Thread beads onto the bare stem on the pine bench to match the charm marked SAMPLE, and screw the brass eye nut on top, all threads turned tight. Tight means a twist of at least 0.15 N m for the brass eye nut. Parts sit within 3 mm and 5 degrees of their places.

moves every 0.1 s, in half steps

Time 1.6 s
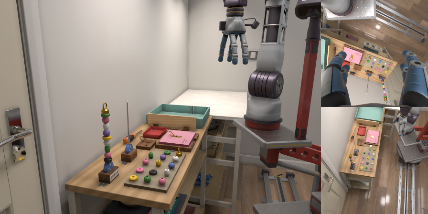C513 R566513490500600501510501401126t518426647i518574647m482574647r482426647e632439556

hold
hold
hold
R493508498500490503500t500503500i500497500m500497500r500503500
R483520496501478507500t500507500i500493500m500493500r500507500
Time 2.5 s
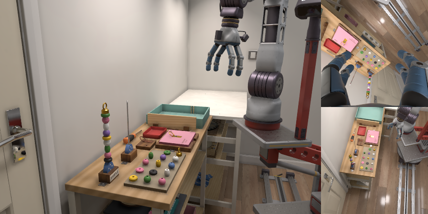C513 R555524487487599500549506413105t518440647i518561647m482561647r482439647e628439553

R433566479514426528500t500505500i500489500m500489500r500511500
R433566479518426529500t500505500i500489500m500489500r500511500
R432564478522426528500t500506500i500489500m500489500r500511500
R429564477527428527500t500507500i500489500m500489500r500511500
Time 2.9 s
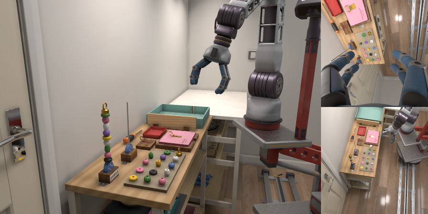C513 R541538483468595500584528454085t518447647i518547647m482547647r482453647e620438544

R429562475531430529500t500508500i500489500m500489500r500511500
R431560473534430529500t500509500i500489500m500489500r500511500
R431558471538432528500t500509500i500488500m500488500r500512500
R431560468542434527500t500509500i500495500m500495500r500505500
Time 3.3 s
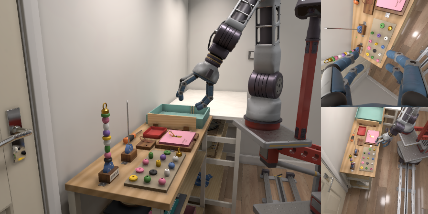C513 R525550477450587501586550509061t518458647i518534647m482534647r482466647e608440532

R431558465547436525500t500509500i500495500m500495500r500505500
R433558464550440526500t500509500
R434556462551442524500t500505500
R434556462555444523500
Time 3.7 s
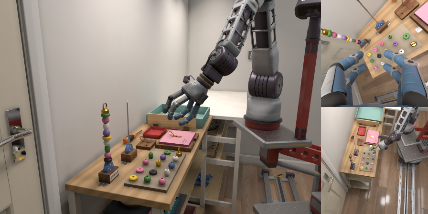C513 R510563469435576504561549563046t518468647i518530647m482530647r482470647e595447516

R437558462558448523500t500505499i500493498m500493498r500507498
R439560458560450522500t500503500i500500499m500499500r500501500
R440568460560456522500t500502500i500501500m500501500r500499500
R444576464555462520500
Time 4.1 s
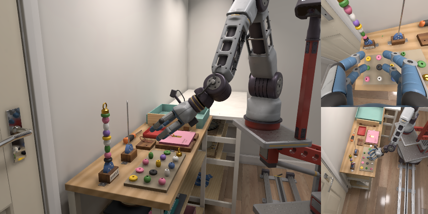C513 R497576461422562508526520595041t518471647i518528646m482527647r482473647e581460498

R456586475542474514500
R468586485524484508500
R479568495510492505500
R489542499
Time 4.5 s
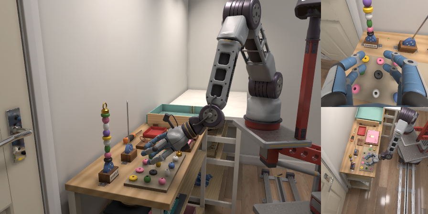C513 R490593458417555509511500599042t518471647i518529647m482529647r482471647e570475486

R496520501
R500508500500500500500
hold
R500498500
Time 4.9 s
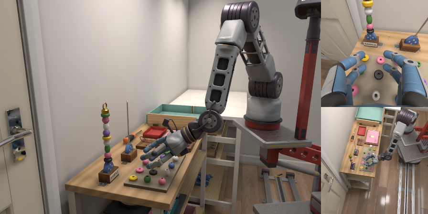C513 R489595458417554509511500599042t518471647i518529647m482529647r482471647e569477485

hold
hold
R504508504t500502500i500498500m500498500r500502500
R508516506t500507498i500491498m500491498r500509498
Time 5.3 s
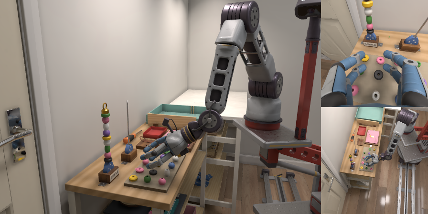C513 R489596458417554509511500599041t518471647i518529647m482529647r482471647e569477485

R512526511t500502500i500499500m500499500r500501500
R513532512i500500501m500500501r500500501
R509534510i500503501m500503501r500498501
R504532504i500501500m500501500r500499500
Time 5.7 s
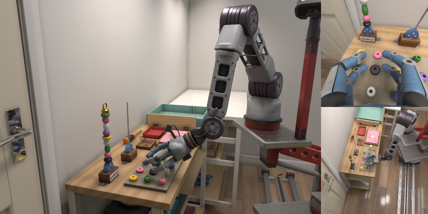C513 R492601460417554509511500599036t518474647i518526647m482526647r482474647e567481482

R501528501
R500522500
R500510500
hold
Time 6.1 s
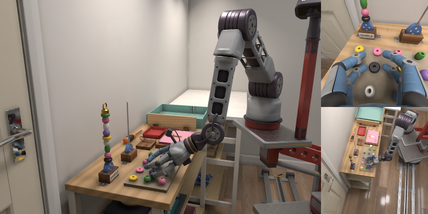C513 R492605460416554509511500599037t518474647i518526647m482527646r482474646e566484481

hold
R500504500t500504500i500497500m500497500r500503500
R500500500500500500500t500507500i500493500m500494500r500507500
Rt500510500i500490500m500490500r500510500
Rt500511500i500489500m500488500r500512500
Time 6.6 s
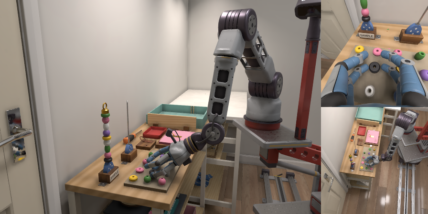C513 R492605460416554509511500599028t518479647i518522647m482524646r482477647e566483481

Rt500505500i500495500m500490500r500505500
Rt500504500i500495500m500501500r500500499
Rt500502499i500497499m500494498r500507498
R500500500t500506498i500492497m500489496r500513496
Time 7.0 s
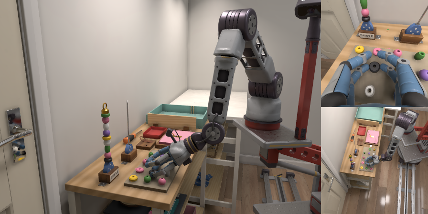C513 R492605460416554509511500599011t518487647i518514646m482521647r482479647e566483481

R500488500t500505498r500513496
R499472501
R497450508499502499500t500501499
R493434517499504499500
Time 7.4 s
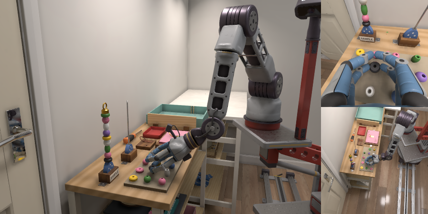C513 R492600461417555510512500599000t518492645i518508644m482521647r482480647e568479484

R484422530500506500500
R479418543500510500500
R479414548500512500500
R477414550500512500500
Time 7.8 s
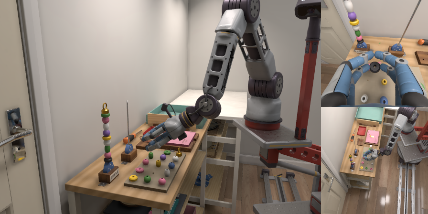C513 R488585468417555514517501599000t518492644i518507644m482521647r482480647e572467495

R477414550500512500500
R477414550501510501500
R474412550501510501500
R473414551500512500500
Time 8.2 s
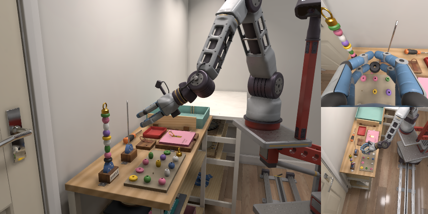C513 R483566479419554520524500597000t518492644i518507644m482521647r482480647e578457507

R470416551500512500500
R467420551501510499500
R457424551501510499500
R450430552500508500500
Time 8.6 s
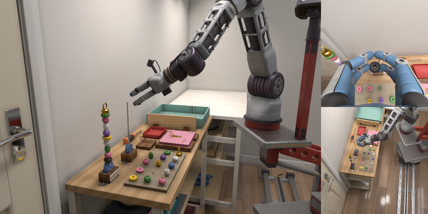C513 R475546491421555528533500594000t518492644i518507644m482521647r482481647e582451517

R441442548500506500500
R438454542501506501500
R449472530
R466486516
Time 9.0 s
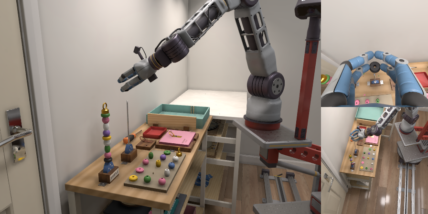C513 R463536500422555531537500593000t518492644i518507644m482521647r482481647e580451522

R483496507
hold
hold
hold
hold
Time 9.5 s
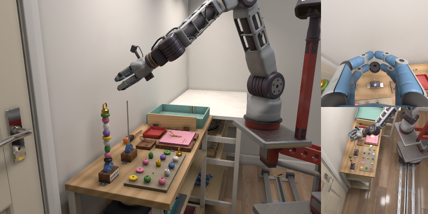C513 R461536501422554531537500593000t518492644i518507644m482521647r482481647e579451522

hold
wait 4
R506510498
R513520494
R521532487
